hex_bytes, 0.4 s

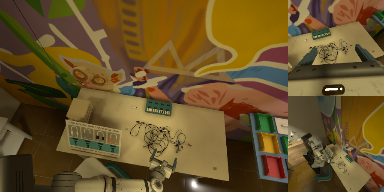R 180 1001 174, 38 56 73, 90 -7 -42, 110. Base. Camera 2194, 5 87 49, 100 -6 0

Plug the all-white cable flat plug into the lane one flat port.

78C552AFBB2C59E631271811800800
